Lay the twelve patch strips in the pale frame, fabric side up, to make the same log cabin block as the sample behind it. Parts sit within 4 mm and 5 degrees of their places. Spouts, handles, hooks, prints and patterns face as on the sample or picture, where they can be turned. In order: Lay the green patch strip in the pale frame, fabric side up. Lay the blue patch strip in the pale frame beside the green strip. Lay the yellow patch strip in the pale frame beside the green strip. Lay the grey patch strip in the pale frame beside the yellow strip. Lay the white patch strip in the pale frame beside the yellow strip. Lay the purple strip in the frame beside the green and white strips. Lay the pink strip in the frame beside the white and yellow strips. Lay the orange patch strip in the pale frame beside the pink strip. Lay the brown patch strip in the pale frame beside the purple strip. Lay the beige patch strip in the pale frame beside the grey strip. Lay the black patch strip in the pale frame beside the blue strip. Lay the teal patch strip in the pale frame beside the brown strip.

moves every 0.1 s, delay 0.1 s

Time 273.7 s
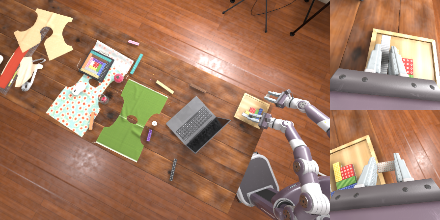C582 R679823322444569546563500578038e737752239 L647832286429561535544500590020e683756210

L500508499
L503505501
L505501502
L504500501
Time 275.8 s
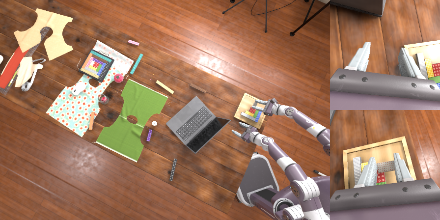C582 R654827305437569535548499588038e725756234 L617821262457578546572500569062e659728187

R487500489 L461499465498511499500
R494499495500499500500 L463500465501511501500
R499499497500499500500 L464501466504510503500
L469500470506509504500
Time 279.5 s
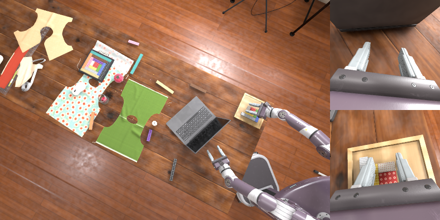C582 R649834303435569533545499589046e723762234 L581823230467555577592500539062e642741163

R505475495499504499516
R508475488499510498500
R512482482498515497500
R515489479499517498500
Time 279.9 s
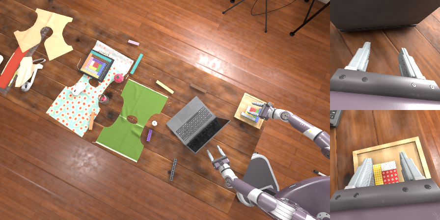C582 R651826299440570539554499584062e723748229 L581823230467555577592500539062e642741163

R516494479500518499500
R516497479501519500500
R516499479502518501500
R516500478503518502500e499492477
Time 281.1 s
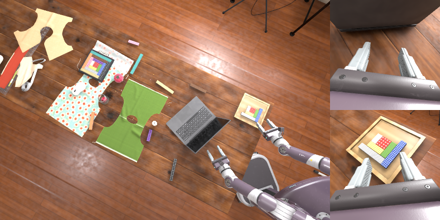C582 R667823276474557578595499531062e720739205 L581823230467555577592500539062e642741163

hold
R502499499
hold
hold
B497504499
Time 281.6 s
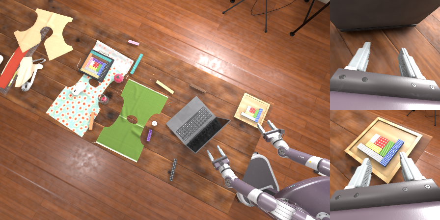C582 R668823275477556580596499529062e720739204 L581823230467555577592500539062e642741163

B493510496
B487518493
L500499497501500500500 B482525490
B478531488
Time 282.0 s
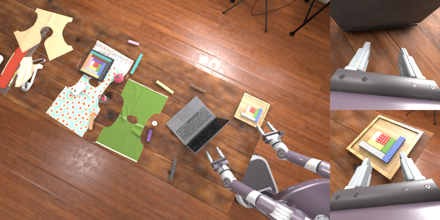C582 R665823269478556580596499527062e716739197 L578823226468554578593500538062e638741158

B474537486
B470543484
B467547482
B464550480
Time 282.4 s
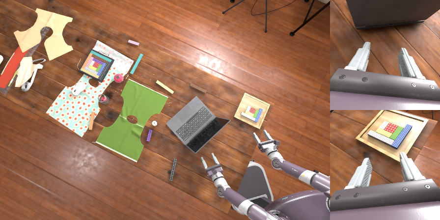C582 R658823254482556581597499522062e705739180 L569823216472554579594500533062e625741145

B462554479
B461557478
B460558478
B460557478
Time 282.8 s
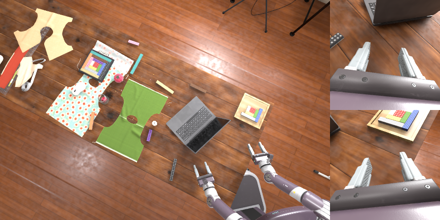C582 R647823235487556582599499516062e689739157 L556823202478554581596500527062e607741127

B461555479
B462554479
B464552480
B467547482
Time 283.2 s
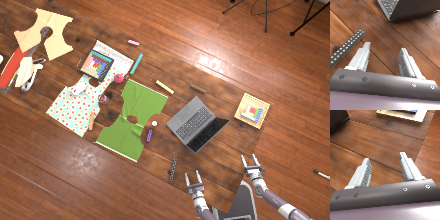C582 R635823216493556583600499509062e673739137 L542823190483554582598500521062e589741112

B470542484
L502499500 B473537485
B477533487
B482525490
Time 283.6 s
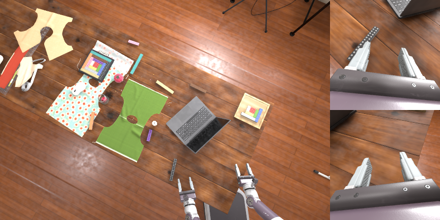C582 R626823204497556583600499505062e660739123 L532823181487554583599500516062e575741102

B487518493
B492511496
hold
B500504499
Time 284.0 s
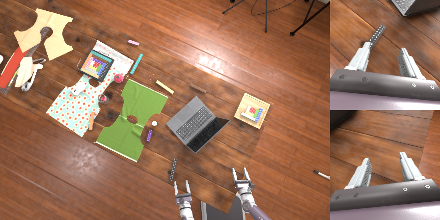C582 R623823200498556583600499503062e656739118 L529823178488554583599500515062e571741099

B501508498
B502515497
B503521496
B503527495
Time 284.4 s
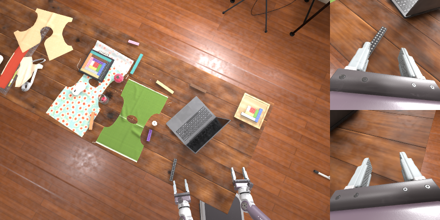C582 R619823201498556583600499503062e650739119 L524823180488554583599500514062e565741100

B503532493
B504537492
B505541491
B506546491
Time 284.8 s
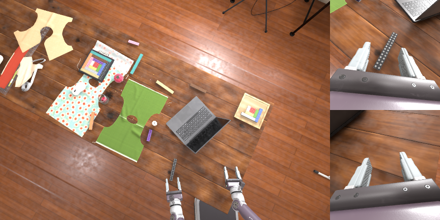C582 R608823202500556583600499501062e640739119 L513823183490554584599500512062e555741101

B506551490
B507555489
B507558487
B508561487
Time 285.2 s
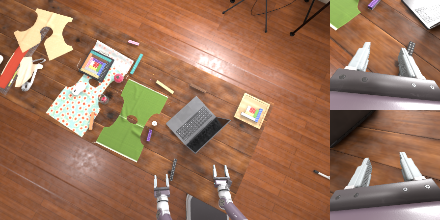C582 R587823205503556583600499497062e614739121 L492823190493554584600500508062e528741107

B508564487
B508565486
B509568485
B509569486
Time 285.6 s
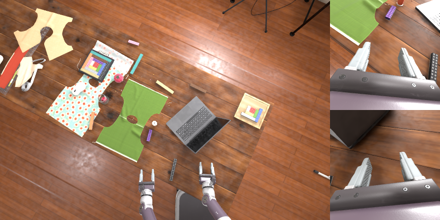C582 R565823209507556583600499493062e588739124 L468823198497554584600500504062e501741114

B509570486
B509570485
B509571485
B508570485
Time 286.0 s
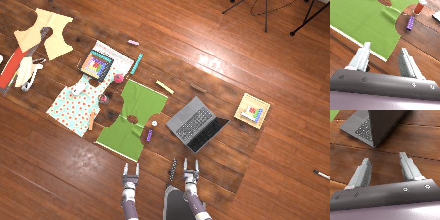C582 R540823215510556582599499488062e560739129 L444823208500554584600500500062e473741123

B508568486
B508566486
B508565487
B508562487
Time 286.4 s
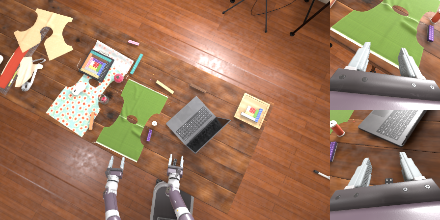C582 R520823220513556582599499484062e540739133 L424823217504554584600500496062e453741129

B508558488
B507555488
B506552489
B506547490
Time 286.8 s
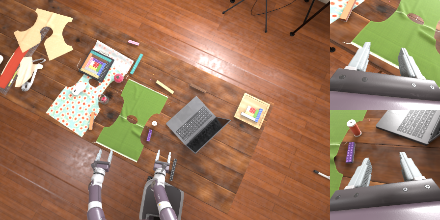C582 R499823227517556581598499480062e512739140 L402823228507554584600500492062e425741140

B505544491
B504538492
B504533493
B504528494
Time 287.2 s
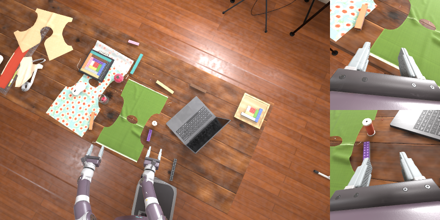C582 R486823232519556581598499478062e497739144 L389823235509554584599499489062e410741147

B503523495
B502516497
B501510498
hold
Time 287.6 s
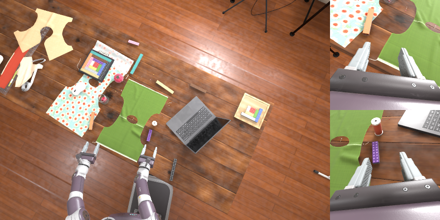C582 R480823234520556581597499477062e490739147 L383823239510554583599500488062e403741150

hold
hold
hold
hold
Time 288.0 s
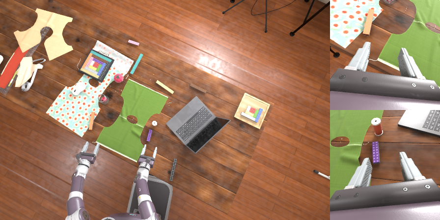C582 R480823234520556581597499477062e490739147 L384823239510554584599500488062e403741150

hold
hold
hold
R498501509 L496500512e493503512
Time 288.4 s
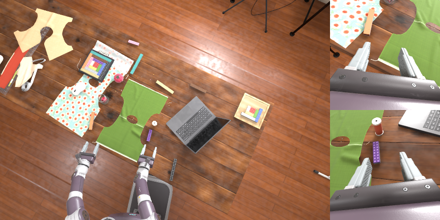C582 R480823234520556581597499477062e490739147 L383823239510554584599500488062e403741150

R494502520 L490502527e488506524
R492504528 L485504540
R492504529 L483504547
R494502523 L484502545
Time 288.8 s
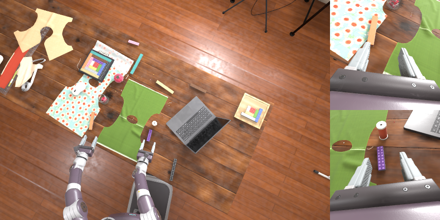C582 R477825245520556580597499477062e487745154 L377825255511554583599499488062e397746163

R496499515 L485501540
R498498506 L489499529
R500499500 L492499519
L496498510
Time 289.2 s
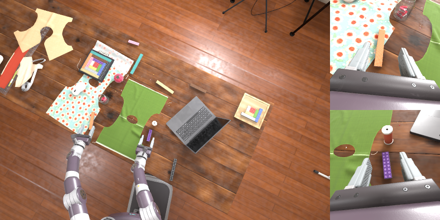C582 R476825249520556580597499477062e487747156 L372826269511554583599499488062e393752172

hold
hold
hold
L501506506500499500473
L501515513500498500500
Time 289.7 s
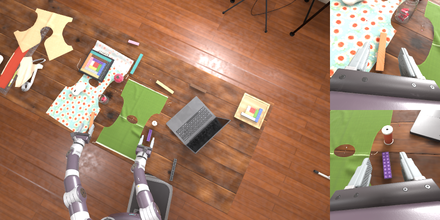C582 R476825249520556581597499477062e487747156 L372826270510554583599499488062e393753173

L501521517
L501521518
L502516514
L502510508
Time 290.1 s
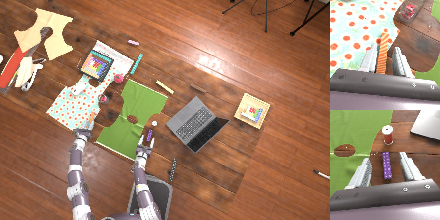C582 R476825250520556581597499477062e487747156 L372834277509554583599499489035e392762178

L501503503
L501500500
hold
L501499499500500500465
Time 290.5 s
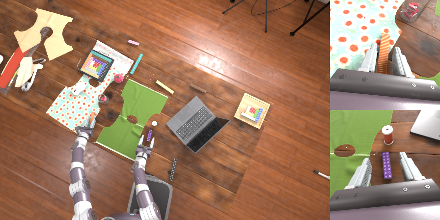C582 R476825249520556581597499477062e487747156 L373837280509554583599499490035e392766180

hold
hold
hold
hold
hold
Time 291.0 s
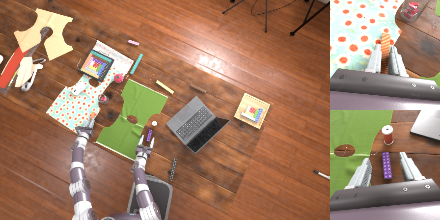C582 R476825249520556581597499477062e487747156 L373838280509554583599499490020e392766180

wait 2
L501486497
L504473495
L514466485
L524467475500501500500
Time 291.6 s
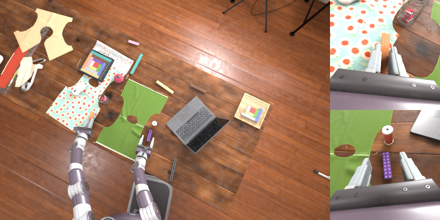C582 R475825250520556581597499477062e487747156 L375829277509554584599499490020e395757177

L531474468500503500500
L535483464500504500500
L537491462500504500500
L538496461500504500500
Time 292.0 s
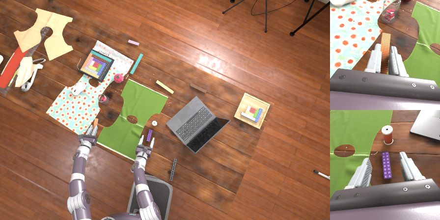C582 R476825249520556581597499477062e487747156 L388821262511554584599500487020e403745165

L538498461499504500500
L538499460499505499500
L539500460500506499500
L538501461500506500500
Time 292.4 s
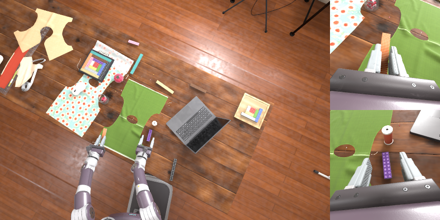C582 R476825249520556581597499477062e487747156 L404820246517554583598500481020e411740152

L538501461500506500500
L537502461500507499500
L534502465500507499500
L531503469500507500500
